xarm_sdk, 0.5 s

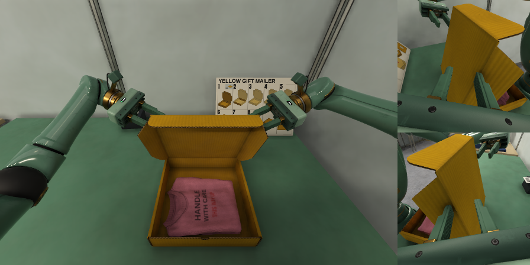R 551 -162 272, -22 91 -35, 91 32 26, 39. L 559 124 274, -27 -90 -34, -90 37 -25, 38. Base. Head 0 38. Camera 177 0 527, 79 0 -61, 0 -100 0
right.set_servo_cartesian([550.6, -161.8, 271.5, 142.6, -64.2, 143.9])
right.set_gripper_position(298)
left.set_servo_cartesian([559.2, 124.4, 274.0, -143.0, -65.0, -146.6])
left.set_gripper_position(296)
base.move(0.0, 0.0, 0.0)
head.move(0.0, 37.7)

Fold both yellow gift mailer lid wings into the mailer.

right.set_servo_cartesian([518.2, -158.8, 256.6, 132.8, -55.9, 152.4])
right.set_gripper_position(294)
left.set_servo_cartesian([525.1, 121.7, 257.8, -133.3, -56.7, -154.2])
left.set_gripper_position(294)
base.move(0.2, 0.0, 0.0)
